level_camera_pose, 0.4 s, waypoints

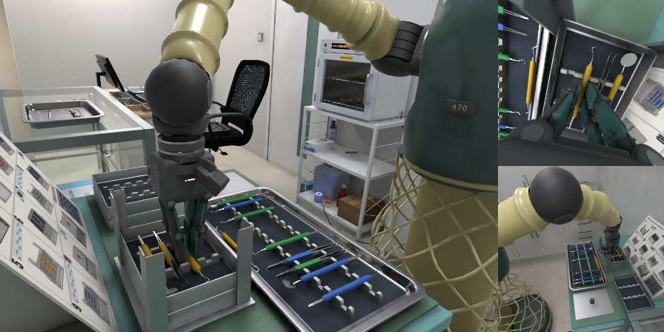R -90 300 452, 0 100 0, -85 0 -52, 12. Camera 375, 1 35 94, 100 -3 0
R478575363500600500415500448012

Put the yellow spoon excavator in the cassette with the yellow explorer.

R481566366490599495415489448012
